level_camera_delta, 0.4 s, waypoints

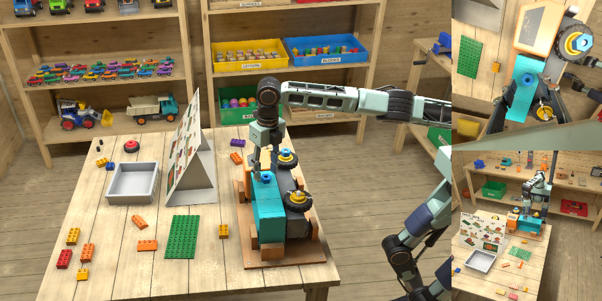R 88 810 1033, -2 100 1, 82 2 57, 56. Base. Camera 1015, -3 57 82, 100 5 0

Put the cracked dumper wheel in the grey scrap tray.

R519470482507468520519 B500500500
